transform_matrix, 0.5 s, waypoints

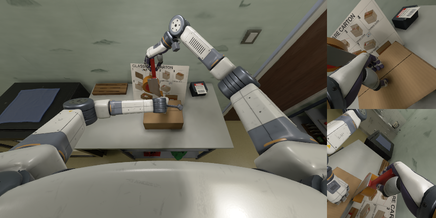R 626 52 364, 0 8 -100, -1 100 8, 16, tips 16 35 123, 20 65 125, 4 67 125, -12 56 120, -27 63 109. L 521 -11 119, 0 -1 -100, -99 13 -1, 36, tips 15 -22 124, 21 -73 125, 4 -73 125, -12 -76 122, -28 -78 109. Base. Head 0 57. Camera 119 0 747, 54 0 -84, 0 -100 0
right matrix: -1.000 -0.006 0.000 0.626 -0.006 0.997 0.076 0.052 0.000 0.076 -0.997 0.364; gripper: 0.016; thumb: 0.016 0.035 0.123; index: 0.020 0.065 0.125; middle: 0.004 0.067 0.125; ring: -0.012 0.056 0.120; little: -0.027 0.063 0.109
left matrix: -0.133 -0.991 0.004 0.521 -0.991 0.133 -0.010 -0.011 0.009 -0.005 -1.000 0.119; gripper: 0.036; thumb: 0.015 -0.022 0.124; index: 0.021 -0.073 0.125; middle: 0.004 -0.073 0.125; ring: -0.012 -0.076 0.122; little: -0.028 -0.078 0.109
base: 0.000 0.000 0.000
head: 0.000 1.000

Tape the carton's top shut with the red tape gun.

right matrix: -1.000 -0.006 -0.001 0.590 -0.006 0.998 0.067 0.161 0.000 0.067 -0.998 0.362; gripper: 0.001; thumb: 0.016 0.068 0.107; index: 0.020 0.043 0.117; middle: 0.005 0.052 0.118
left matrix: -0.134 -0.991 0.002 0.519 -0.991 0.134 -0.004 -0.010 0.004 -0.003 -1.000 0.113; gripper: 0.040; thumb: 0.015 -0.020 0.124; index: 0.021 -0.074 0.125; middle: 0.004 -0.074 0.125
head: 0.001 1.000
